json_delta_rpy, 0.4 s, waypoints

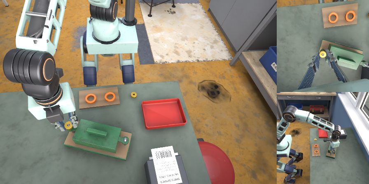R 556 -139 111, 0 -1 -100, -20 98 -1, 25. Base. Camera 798 14 660, -53 15 -84, 13 99 9

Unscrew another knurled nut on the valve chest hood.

{"arm": {"position": {"x": -0.5, "y": -0.4, "z": -0.2}, "rotation": {"roll": 0.0, "pitch": 0.0, "yaw": 6.1}, "grip": 0.00}, "base": {"forward": -0.1, "left": 0.0, "turn_left": 0.0}}
